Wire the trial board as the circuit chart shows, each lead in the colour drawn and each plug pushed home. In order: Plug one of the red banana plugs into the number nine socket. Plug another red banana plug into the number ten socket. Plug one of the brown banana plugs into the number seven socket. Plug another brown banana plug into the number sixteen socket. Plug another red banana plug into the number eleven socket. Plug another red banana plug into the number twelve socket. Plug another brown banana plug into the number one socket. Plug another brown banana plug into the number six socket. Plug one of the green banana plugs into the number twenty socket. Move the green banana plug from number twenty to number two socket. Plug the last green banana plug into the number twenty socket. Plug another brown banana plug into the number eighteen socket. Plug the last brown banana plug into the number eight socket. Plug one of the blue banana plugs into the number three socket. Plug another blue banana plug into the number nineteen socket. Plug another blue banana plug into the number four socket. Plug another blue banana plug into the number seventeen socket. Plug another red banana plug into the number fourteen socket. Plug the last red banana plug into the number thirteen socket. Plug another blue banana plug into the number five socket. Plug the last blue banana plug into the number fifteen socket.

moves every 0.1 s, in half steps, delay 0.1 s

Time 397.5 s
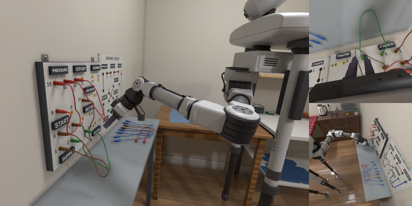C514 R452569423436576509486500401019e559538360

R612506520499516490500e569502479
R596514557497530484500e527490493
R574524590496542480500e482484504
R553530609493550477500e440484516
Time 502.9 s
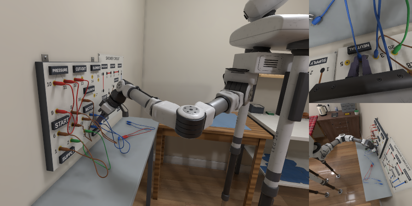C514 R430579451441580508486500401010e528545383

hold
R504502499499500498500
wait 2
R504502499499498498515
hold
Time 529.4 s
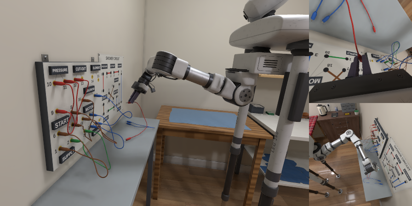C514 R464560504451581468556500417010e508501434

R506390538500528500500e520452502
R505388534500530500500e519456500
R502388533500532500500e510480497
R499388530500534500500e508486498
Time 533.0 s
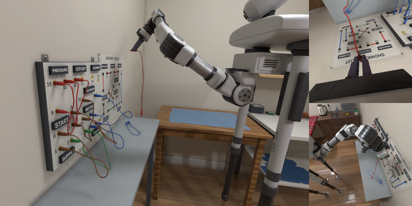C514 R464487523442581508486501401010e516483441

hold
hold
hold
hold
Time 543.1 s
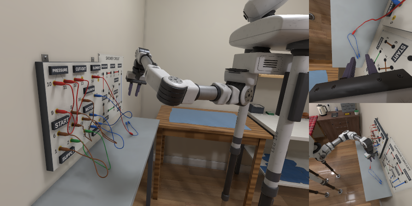C514 R469553492480596519405486471029e514524401

R504618501484544503500e501550502
R499618490485542505500e507544489
R494618481485538505500e510544486
R491604480489532504500e510544491
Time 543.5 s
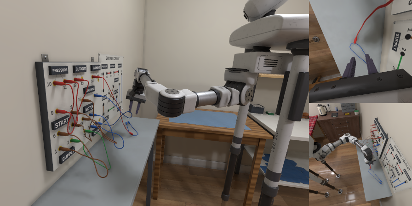C514 R470579491482598513402481506029e514535401

R491576486493524504500e510530491
R495548491495516504500e506520494
R496520495e503508497
R499506498e501500497
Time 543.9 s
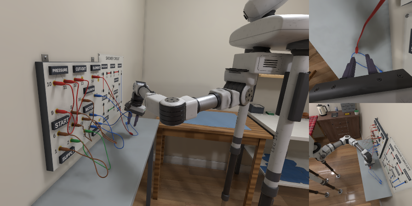C514 R469594489482598511405480523029e516542399

R500500500500500500500
hold
hold
R503532497498502501504
R504562494496504501500
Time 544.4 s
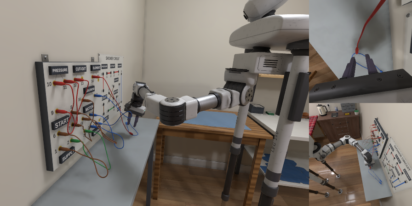C514 R469594489482598511405480523029e516542399

R503564497
R501548497
R502528499
hold
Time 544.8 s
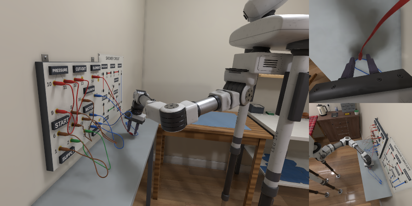C514 R470606488482598510405480525033e517548399

R500500500
R500498500500500500466
hold
R500500500
hold
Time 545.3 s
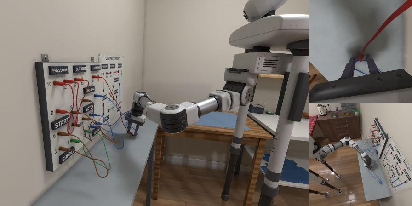C514 R470607488482598510405480525032e517549399

hold
hold
hold
hold
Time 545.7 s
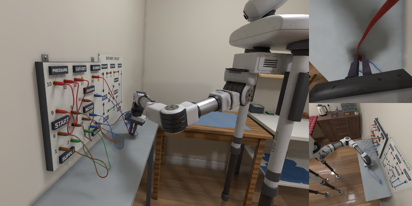C514 R470607488482598510405480525010e517549399

hold
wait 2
R501468496502496499500e498480494
R502434493504490499500e498464488
R505408490507480496500
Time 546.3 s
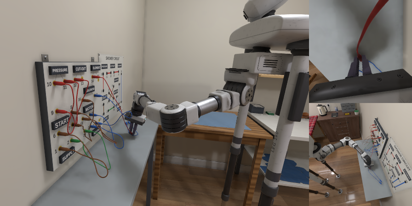C514 R470605488482598510405480524010e517547398

R507394489510470492500
R511388488515460493500
R513386487519450494500e508466480
R515386489522444495500e510460478
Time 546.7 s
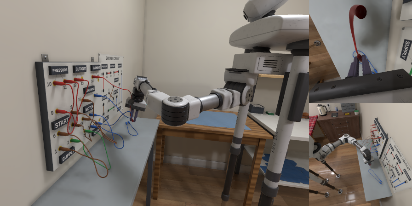C514 R471583485483597514402482501010e518540395

R515388489522442497500
R512388486523444501500
R506386479522444503500
R501388472523444505500
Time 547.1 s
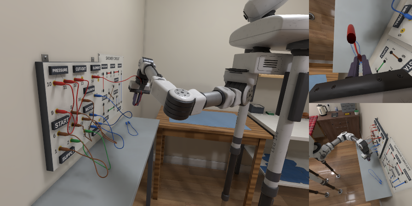C514 R474558482476595522410488457010e520532390

R498390467521444506500e518450477
R491394459518446509500e522442476
R486396450516448511500e524446477
R479406437516452511500e529456474
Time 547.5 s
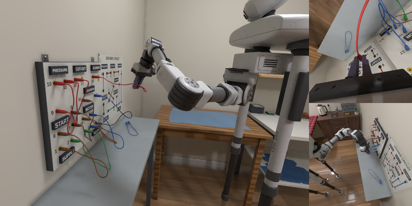C514 R473533475462589523437493423010e524521386

R473418425514454512500e534462470
R466440410510460511500
R463464399508468510500
R458486392505476509500
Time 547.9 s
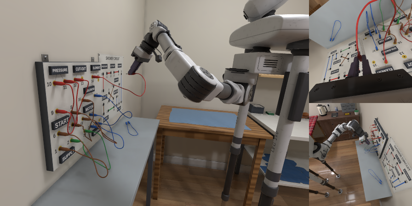C514 R468515458447583516467498406010e531514379

R456504390502482506500e543522458
R449512397501486504500e539524464
R440518408501488504500e524526477
R421526433501492504500e499520498
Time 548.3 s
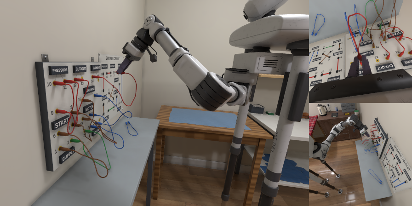C514 R458515435441580511482500402010e540519371

R408528463501494504500
R420524486
R444516502
R470508504
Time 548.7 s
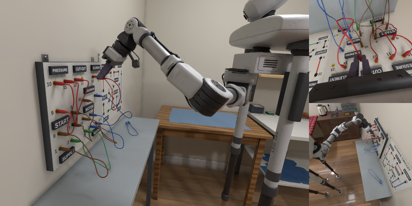C514 R441521424440579509486500401010e537522373

R487502504
R495500504
hold
R500500500
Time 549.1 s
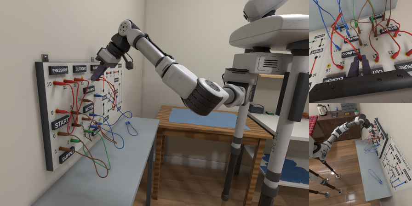C514 R436522425439579508486500401010e534523375

hold
hold
R490498501
R479496501
R475496502499500498500
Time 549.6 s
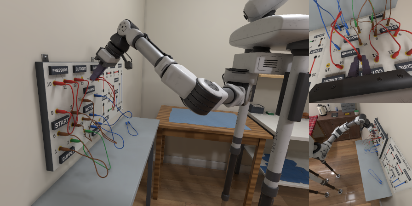C514 R435522425439579508486500401010e534522375

R475500502
R480504502
R486508502
R490504501
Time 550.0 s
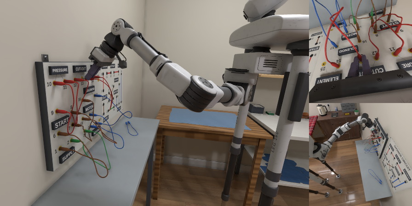C514 R430522425440580508486500401010e531521378

R492498502
hold
hold
hold
